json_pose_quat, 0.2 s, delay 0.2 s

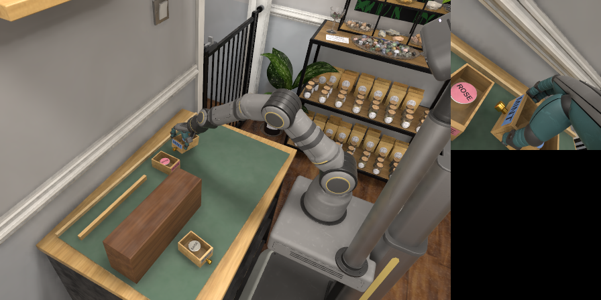R 637 -45 85, 12 2 -99, 96 -25 12, 53, tips 13 6 105, 18 71 105, 3 72 105. Base. Camera 98 761 939, 29 -68 -68, -89 -45 7
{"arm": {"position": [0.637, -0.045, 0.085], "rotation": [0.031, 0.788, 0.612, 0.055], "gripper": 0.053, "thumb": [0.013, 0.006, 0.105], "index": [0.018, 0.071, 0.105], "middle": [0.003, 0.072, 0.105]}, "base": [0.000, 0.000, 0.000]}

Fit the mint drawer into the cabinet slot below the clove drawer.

{"arm": {"position": [0.647, -0.038, 0.093], "rotation": [0.046, 0.881, 0.468, 0.048], "gripper": 0.038, "thumb": [0.014, 0.029, 0.102], "index": [0.017, 0.056, 0.104], "middle": [0.004, 0.063, 0.104]}}
